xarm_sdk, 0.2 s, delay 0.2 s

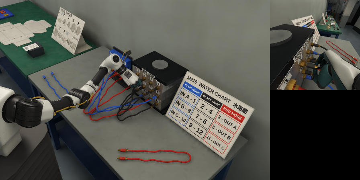R 640 -449 1021, 43 -27 -86, -53 -85 0, 0, tips 16 38 105, 19 56 107, 7 45 63, -10 43 56, -22 42 51. Base. Camera -553 -852 2010, 73 26 -64, 34 -94 1
arm.set_servo_cartesian([639.7, -448.9, 1021.3, 180.0, -30.6, -31.8])
arm.set_gripper_position(0)
arm.move_thumb(16.1, 37.5, 105.5)
arm.move_index(18.6, 56.2, 107.4)
arm.move_middle(6.6, 45.3, 62.7)
arm.move_ring(-10.0, 42.6, 55.7)
arm.move_little(-21.9, 42.0, 50.6)
base.move(0.0, 0.0, 0.0)

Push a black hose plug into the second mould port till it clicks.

arm.set_servo_cartesian([642.8, -448.9, 1025.3, 180.0, -30.9, -31.7])
arm.move_thumb(20.4, 54.3, 95.7)
arm.move_index(22.5, 38.3, 96.6)
arm.move_middle(6.6, 45.0, 63.1)
arm.move_ring(-10.5, 42.1, 56.4)
arm.move_little(-21.4, 41.6, 50.9)
base.move(0.2, 0.0, 0.0)
